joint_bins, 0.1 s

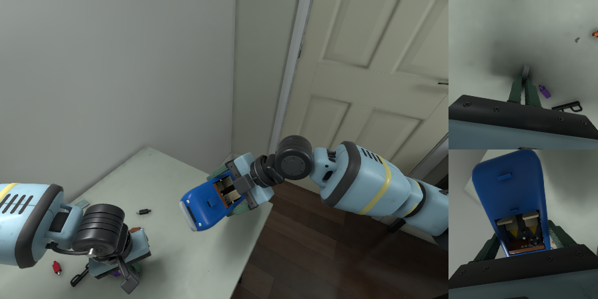R joints 84 33 -72 106 82 -55 109, 471 7 149, 8 70 -71, -68 -49 -55, 90. L joints 110 50 -123 127 -114 64 109, 344 228 13, 1 1 -100, -44 90 0, 9. Torso joints 453. Base. Head 0 42. Camera 170 0 574, 74 0 -67, 0 -100 0

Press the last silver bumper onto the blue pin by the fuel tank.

129 128 125 134 120 129 111 186 128 128 128 128 128 128 128 0 128 128 128 128 128 128
